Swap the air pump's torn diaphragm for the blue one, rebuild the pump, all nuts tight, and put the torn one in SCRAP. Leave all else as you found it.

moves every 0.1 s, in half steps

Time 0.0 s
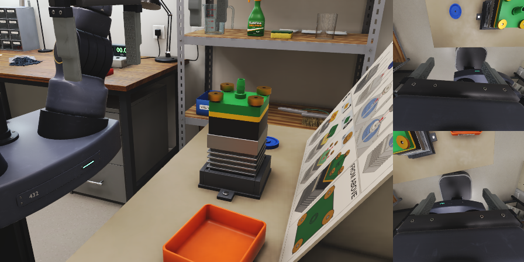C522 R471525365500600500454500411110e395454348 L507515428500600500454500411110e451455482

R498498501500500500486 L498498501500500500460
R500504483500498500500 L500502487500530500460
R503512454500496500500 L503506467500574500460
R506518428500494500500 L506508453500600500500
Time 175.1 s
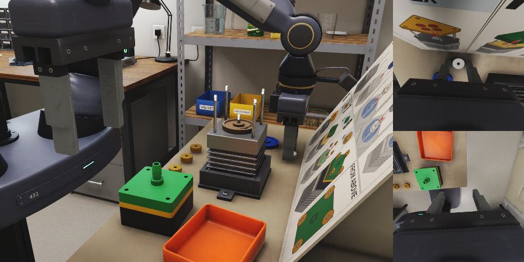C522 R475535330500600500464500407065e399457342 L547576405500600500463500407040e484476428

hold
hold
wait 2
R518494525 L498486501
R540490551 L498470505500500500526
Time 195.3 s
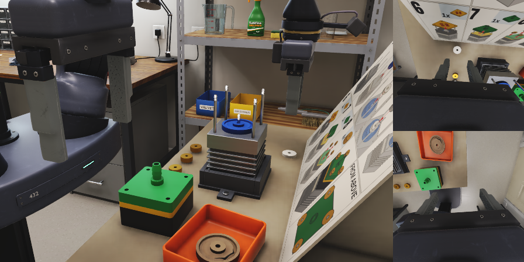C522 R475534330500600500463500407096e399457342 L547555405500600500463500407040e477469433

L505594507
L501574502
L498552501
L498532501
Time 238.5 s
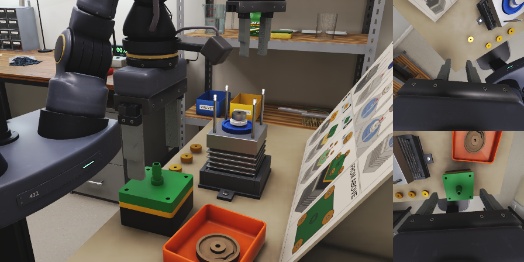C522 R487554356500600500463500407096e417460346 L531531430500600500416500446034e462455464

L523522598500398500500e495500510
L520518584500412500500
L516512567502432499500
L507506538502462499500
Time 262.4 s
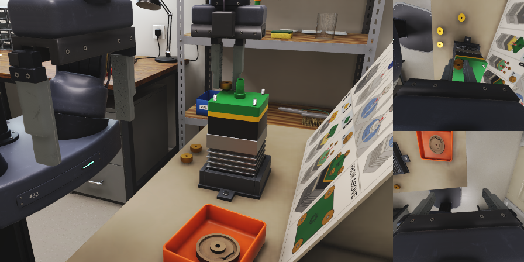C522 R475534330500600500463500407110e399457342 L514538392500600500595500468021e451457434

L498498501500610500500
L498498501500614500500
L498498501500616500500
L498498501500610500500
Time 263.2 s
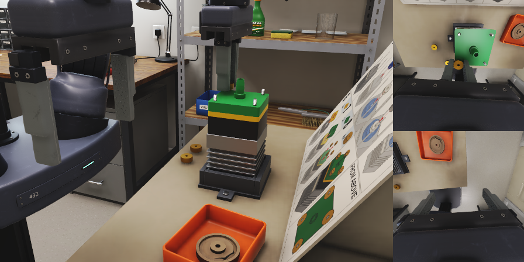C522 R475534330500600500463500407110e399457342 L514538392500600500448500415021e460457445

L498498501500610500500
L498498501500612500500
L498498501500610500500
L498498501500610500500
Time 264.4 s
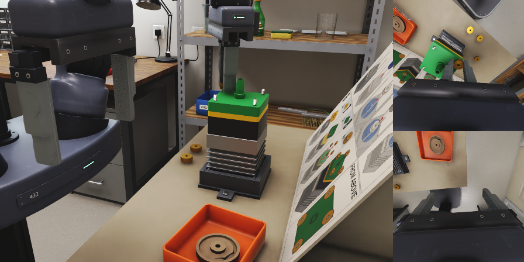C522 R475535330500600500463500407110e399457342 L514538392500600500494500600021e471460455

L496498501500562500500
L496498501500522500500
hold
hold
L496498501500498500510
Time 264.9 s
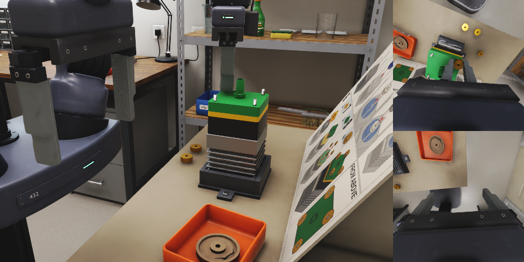C522 R475534330500600500463500407110e399457342 L514538392500600500513500599021e472460456

hold
hold
hold
L501500502500492500500
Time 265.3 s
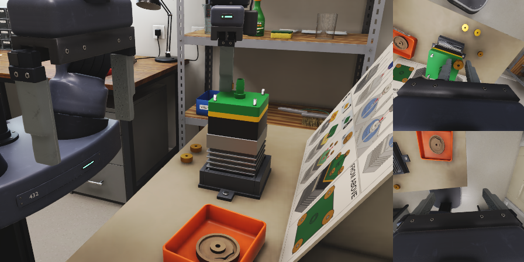C522 R474534330500600500463500407110e399457342 L513538392500600500513500599031e472460456

L500500500500454500500
L498500501500412500500
L498498501500392500500
L499498503500388500500
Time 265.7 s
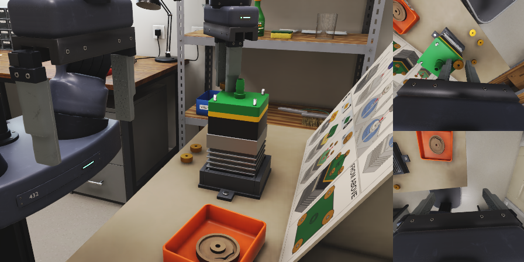C522 R475535330500600500463500407110e399457342 L514538392499600500458500591031e470460454

L499500503500390500500e481492483
L496500501500388500500
L498498501500390500500
L499498503500390500500
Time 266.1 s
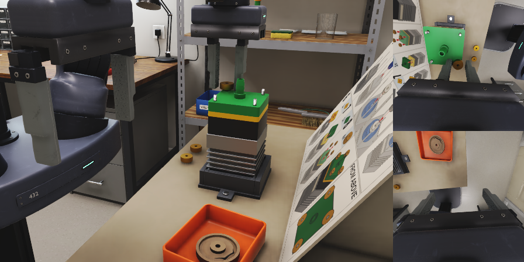C522 R475534330500600500463500407110e399457342 L514538392500600500404500529031e466458451

L498498501500390500500
L498500501500390500500
L499500503500388500500
L499498503500390500500
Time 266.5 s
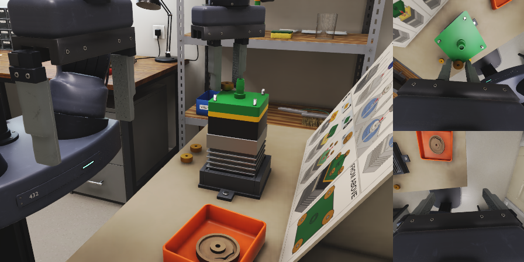C522 R475535330500600500463500407110e399457342 L514538392500600500410500457031e463457448

L498498501500390500500e480496475
L498498501500392500500
L498498501500388500500
L499500503498390501500
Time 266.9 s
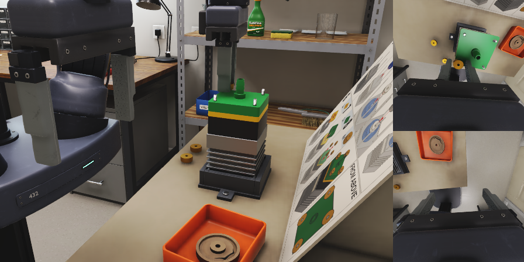C522 R475534330500600500463500407110e400457342 L514538392500600500473500404031e459456443

L499500503498390501500
L498498501500390500500
L498498501500392500500
L498498501500390500500e475504467
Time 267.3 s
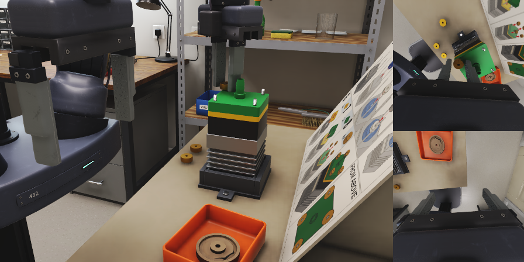C522 R475535330500600500463500407110e400457342 L514538392500600500562500422031e455456439

L499500503500388500500
L498498501500392500500
L499498503500390500500
L499500503500390500500
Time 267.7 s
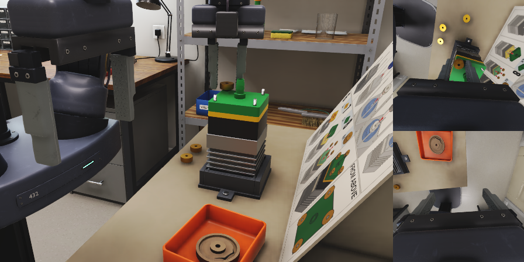C522 R475534330500600500463500407110e400457342 L514538392500600500600500495031e449457431

L498500501500388500500
L498498501500398500469
L498498501500438500500
L499500503500478500500
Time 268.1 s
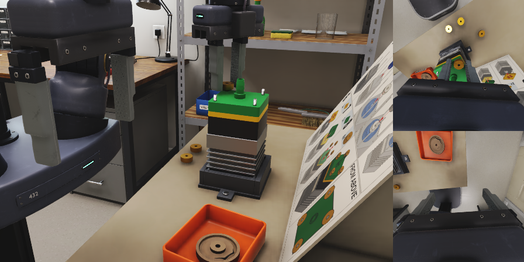C522 R475535330500600500463500407110e400457342 L513538392500600500580500560031e445460425

hold
hold
hold
L496498501500508500500
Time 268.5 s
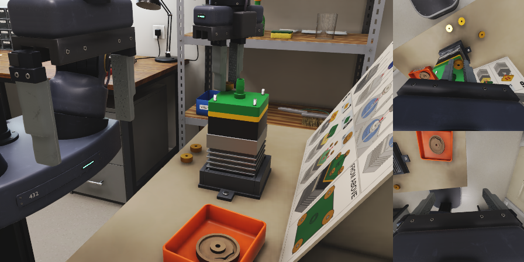C522 R475535330500600500463500407110e399457342 L514538392500600500579500561021e445460425

L496500501500550500500
L496500501500594500500
L496500501500616500500
L496500501500618500500
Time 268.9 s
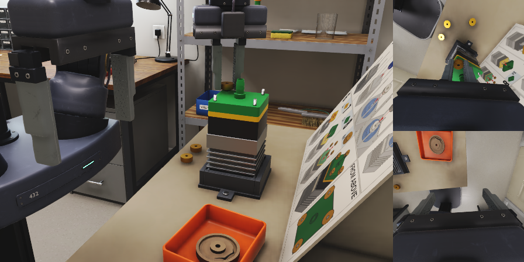C522 R475535330500600500463500407110e399457342 L514538392500600501600500497021e449458431

L496500501500622500500e524494532
L496500501500622500500
L498500501500618500500
L498500501500616500500
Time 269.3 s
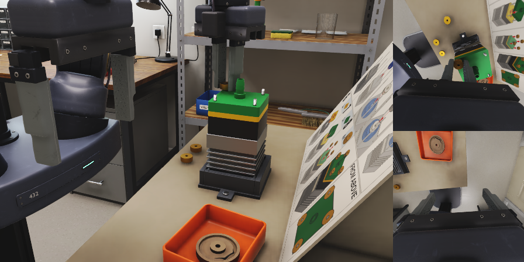C522 R475534330500600500463500407110e399457342 L514538392501600500559500420021e454456438

L498500501500620500500
L498500501500620500500
L498500501500618500500
L498500501500618500500
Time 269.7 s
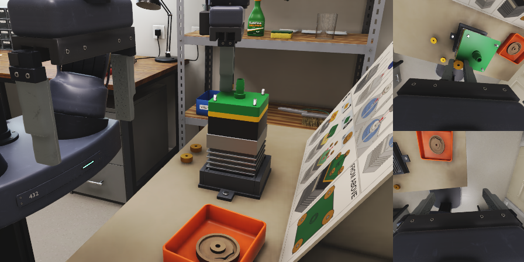C522 R475534330500600500463500407110e399457342 L514538392500600500473500404021e459456444

L498500501500616500500
L496500501500618500500e515504512
L496500501500618500500
L496500501502616499500
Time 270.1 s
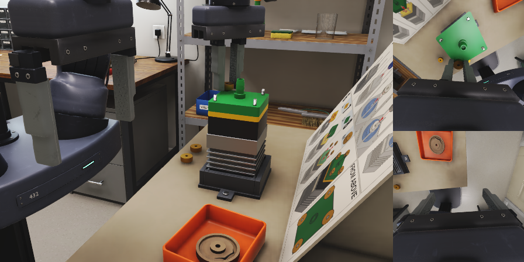C522 R475535330500600500463500407110e399457342 L514538392500600500408500461021e463457448

L496500501502618499500
L496498501500616500500
L496498501500618500500
L496500501500616500500
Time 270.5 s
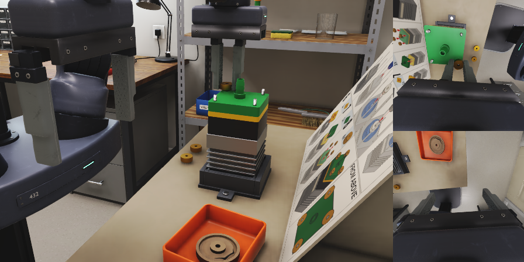C522 R475535330500600500463500407110e399457342 L514538392500600500412500548021e467458452

L496500501500620500500
L496500501500616500500
L496500501500618500500
L496498501500610500510
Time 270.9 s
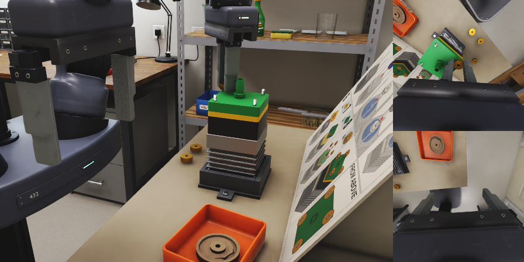C522 R475534330500600500463500407110e399457342 L514538392500600500472500596021e471460455

L496498501500566500500
L496498501500524500500
hold
hold
hold
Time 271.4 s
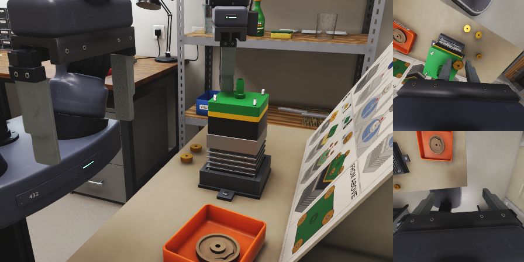C522 R474534330500600500463500407110e399457342 L513538392500600500502500600031e472460456

L500500500500492500500
L498500501500452500500
L498500501500410500500e484492485
L499498503500390500500
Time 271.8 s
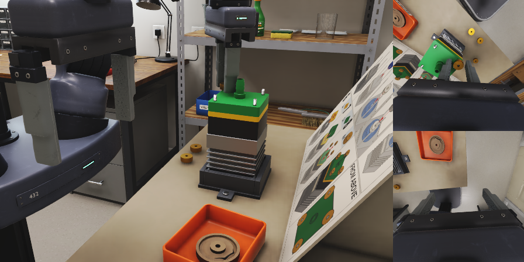C522 R475534330500600500463500407110e399457342 L514538392500600500466500594031e470460454

L499498503500388500500
L499498503500388500500
L498498501500388500500
L498500501500388500500
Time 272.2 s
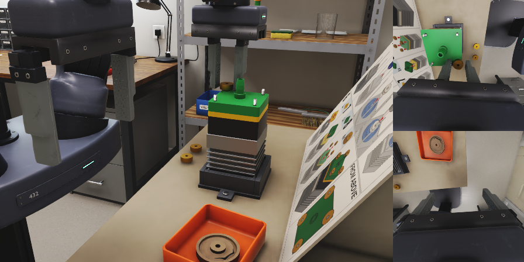C522 R475535330500600500463500407110e399457342 L514538392500600500407500537031e467458452

L498500501500386500500
L498498501500390500500
L498498501500390500500
L499498503500386500500e479496478
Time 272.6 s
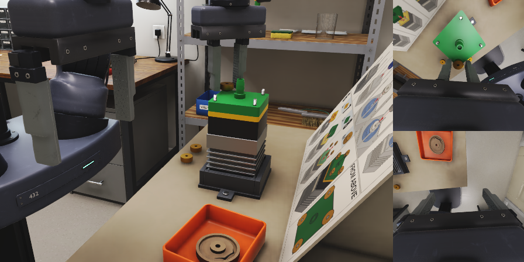C522 R475534330500600500463500407110e399457342 L514538392500600500411500453031e464457449

L499498503500388500500
L498500501500390500500
L498500501500388500500
L498498501500388500500
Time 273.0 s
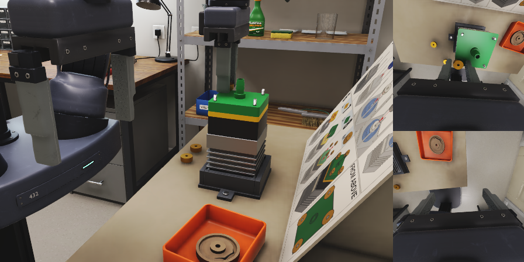C522 R475534330500600500463500407110e399457342 L514538392500600500477500403031e459457444

L499498503500386500500
L499500503500390500500
L498500501500388500500e476500470
L498498501500388500500
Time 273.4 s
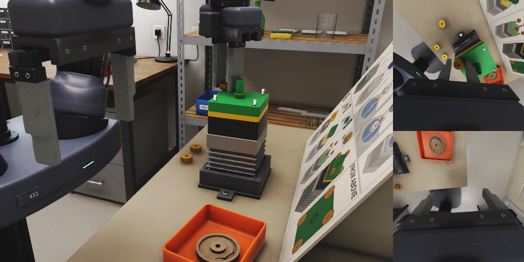C522 R475534330500600500463500407110e399457342 L514538392500600500550501413031e455456439

L498498501500388500500
L499498503499386498500
L499498503499396498469
L499500503500434500500
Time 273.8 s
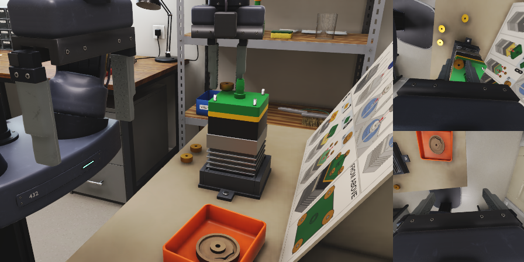C522 R475535330500600500463500407110e400457342 L514538392500600500599500488031e450457433

hold
hold
L498498501
hold
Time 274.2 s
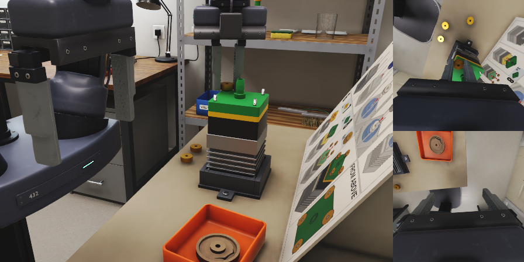C522 R475535330500600500463500407110e400457342 L514538392500600501600500499022e450457431

hold
hold
L498498501500548500500
L498498501500596500500
L496498501498612501500
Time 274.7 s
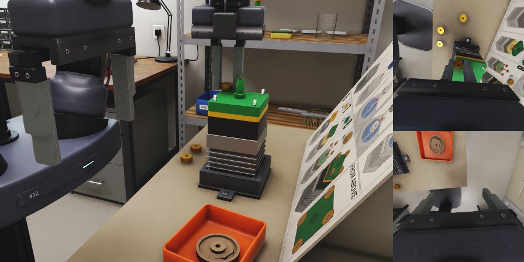C522 R475534330500600500463500407110e399457342 L514538392500600501593500463021e452457435

L496498501498614501500e520498527
L496498501500616500500
L496498501500616500500
L496498501500612500500
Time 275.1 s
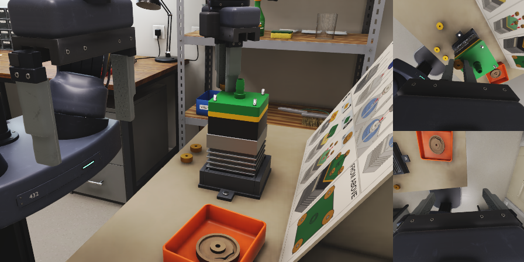C522 R475535330500600500463500407110e399457342 L514538392500600500541500409021e456456441

L496498501500614500500
L496498501500616500500
L496498501500614500500
L496498501500614500500
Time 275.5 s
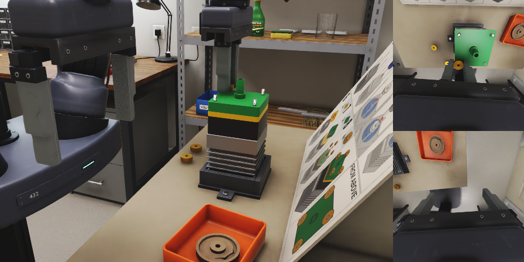C522 R475534330500600500463500407110e399457342 L514538392500600500447500415021e461457446

L496498501500616500500
L496498501500612500500
L496498501500614500500
L496498501500616500500
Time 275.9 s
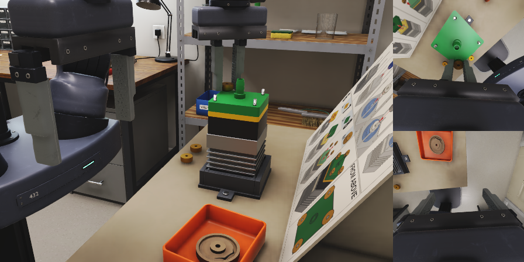C522 R475534330500600500463500407110e399457342 L514538392500600500403500475021e465458450

L496498501500616500500e514504508
L496498501500614500500
L496498501500616500500
L496498501499616498500
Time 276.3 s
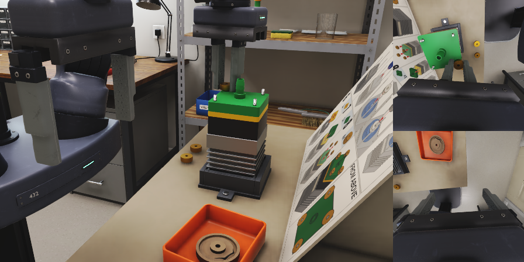C522 R475534330500600500463500407110e399457342 L514538392499600500426500567021e469459453

L496498501499616498500
L496498501500614500500
L496498501500606500510
L496498501500566500500
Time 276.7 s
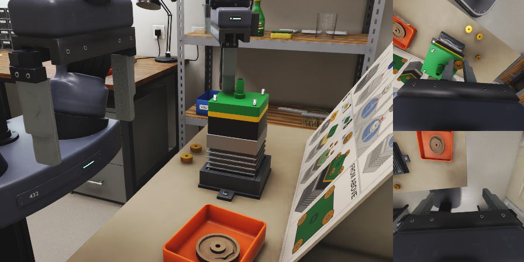C522 R475535330500600500463500407110e399457342 L514538392500600500503500600021e472460456

L496498501500522500500
hold
L501500502500492500500
L501500502500452500500
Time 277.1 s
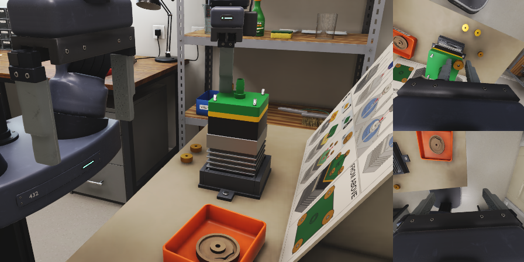C522 R475534330500600500463500407110e399457342 L513538392500600500511500599031e473460456

L498500501500410500500
L498498501500390500500
L499498503500386500500
L498498501500388500500e481494482
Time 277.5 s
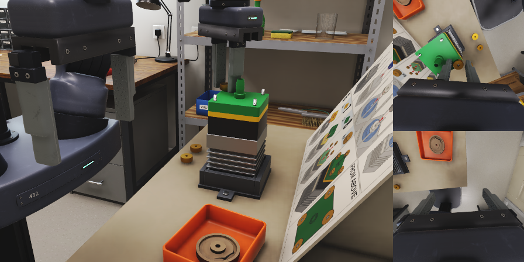C522 R475535330500600500463500407110e399457342 L514538392500600500439500579031e470459454

L498498501500390500500
L498498501500388500500
L499500503500388500500
L498500501500388500500
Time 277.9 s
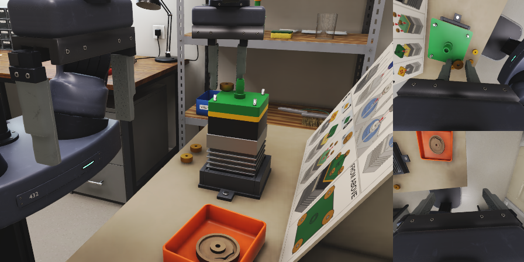C522 R475534330500600500463500407110e399457342 L514538392500600500400500506031e466458451

L498498501500388500500
L499498503500388500500
L499498503500388500500
L498498501500388500500e480496475
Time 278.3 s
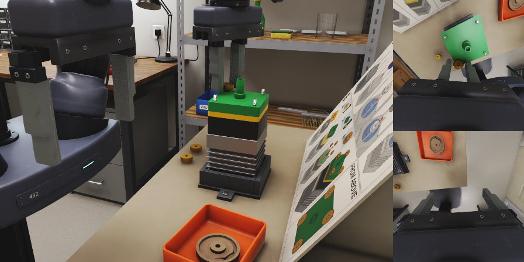C522 R475534330500600500463500407110e399457342 L514538392500600500430500428031e462457447

L498500501500388500500
L498500501500390500500
L499498503498386501500
L499498503498386501500
